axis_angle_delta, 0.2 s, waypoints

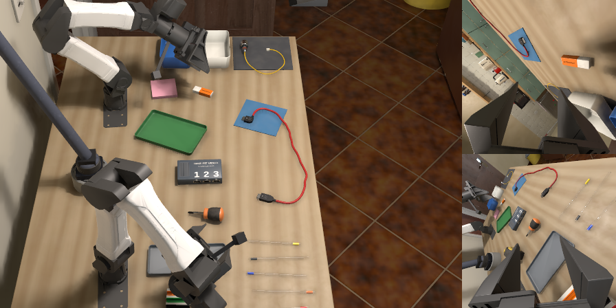R 305 -314 979, 26 79 -56, 64 -57 -51, 75. L 322 308 961, 80 -14 -59, -25 80 -54, 75. Camera 224 -1204 2232, 8 67 -73, 99 -11 2

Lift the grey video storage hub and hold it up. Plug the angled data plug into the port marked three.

right position: -0.5 3.7 -0.5; rotation: -0.48 -0.02 0.88 19.1
left position: 3.4 -1.1 0.5; rotation: 0.59 0.33 -0.73 10.3; gripper: 5.3
